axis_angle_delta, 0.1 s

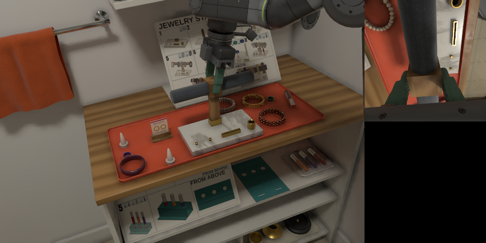R 456 393 157, -10 19 -98, -89 -46 0, 44. Base. Camera -316 320 569, 81 18 -56, 15 -98 -11

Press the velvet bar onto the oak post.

position: 0.0 0.1 -0.1; gripper: 3.4
base: 0.0 0.0 0.0
